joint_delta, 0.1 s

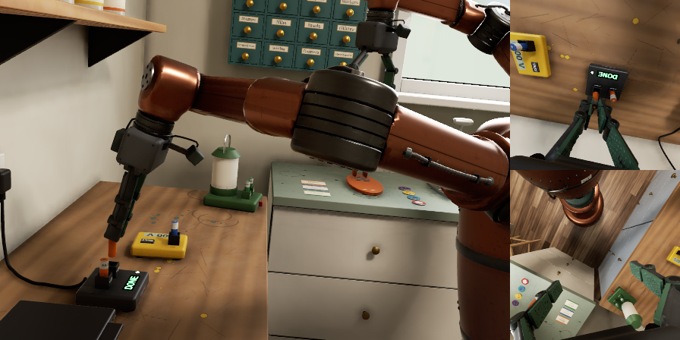R joints 135 45 -91 78 -51 97 -120, 510 14 342, 0 0 -100, 0 100 0, 138. L joints 40 104 -30 103 90 -78 59, 564 643 121, 22 18 -96, -64 77 0, 13. Torso joints 274. Camera -209 1097 444, 69 -69 -22, -69 -72 9

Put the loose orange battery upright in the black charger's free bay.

L498499499496498503497487
